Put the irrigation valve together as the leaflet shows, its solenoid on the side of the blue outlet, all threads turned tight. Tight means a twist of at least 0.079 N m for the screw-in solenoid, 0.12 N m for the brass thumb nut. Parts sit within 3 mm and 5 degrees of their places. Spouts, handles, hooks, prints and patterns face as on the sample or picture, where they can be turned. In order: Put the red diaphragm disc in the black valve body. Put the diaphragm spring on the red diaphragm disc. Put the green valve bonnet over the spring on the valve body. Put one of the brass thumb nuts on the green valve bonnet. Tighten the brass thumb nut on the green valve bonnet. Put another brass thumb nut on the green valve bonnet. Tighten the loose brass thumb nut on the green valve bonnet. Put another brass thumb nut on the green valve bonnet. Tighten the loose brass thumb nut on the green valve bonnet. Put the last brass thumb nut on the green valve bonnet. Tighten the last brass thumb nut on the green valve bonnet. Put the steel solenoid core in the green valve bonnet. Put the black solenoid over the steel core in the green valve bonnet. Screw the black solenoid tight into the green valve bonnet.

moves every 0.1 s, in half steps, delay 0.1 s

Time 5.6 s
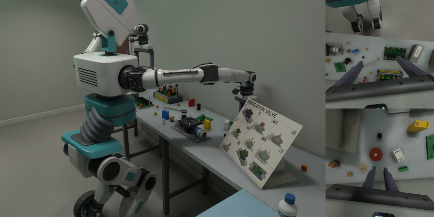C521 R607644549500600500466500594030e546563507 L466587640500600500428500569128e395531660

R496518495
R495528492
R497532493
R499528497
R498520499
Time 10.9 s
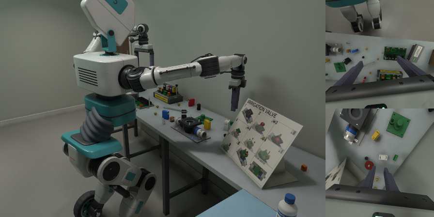C521 R593622550500600500569500573031e543551493 L466587640500600500428500569128e395531660

R498502496500588500500
R492502483500568500500
R488504464500544500500
R488522437502522501500
R494546422
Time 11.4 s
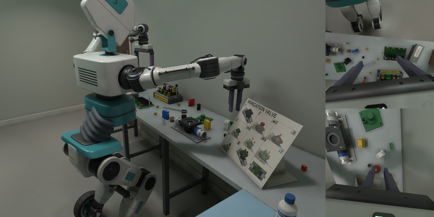C521 R591624542500600500597500526031e541553485 L466587640500600500428500569128e395531660

R501572441
R504588469
R502576487
R502550494
R501524498
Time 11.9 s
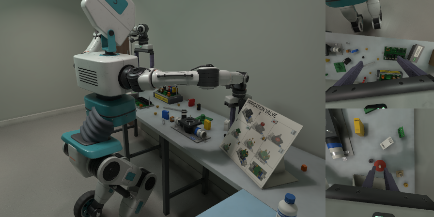C521 R591643533500600501597500526031e540560479 L466587640500600500428500569128e395531660

R499508502
hold
R500500500
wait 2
R502510501498500499500
R502520501
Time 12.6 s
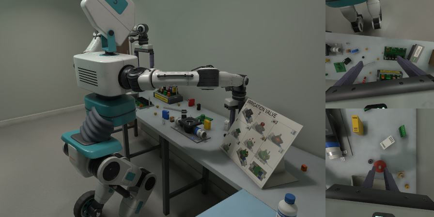C521 R591645533500600501597500526031e540560480 L466587640500600500428500569128e395531660

R500528500e504514505
R499530502e504516505
R499526502
R502518501
R500510500
